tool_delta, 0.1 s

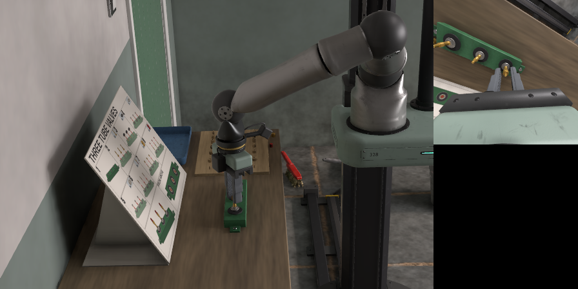R -7 825 1485, 0 100 0, 46 0 -89, 20. Base. Camera 893, -2 42 91, 100 6 0

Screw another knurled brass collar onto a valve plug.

R501499484500500500506 B500500500
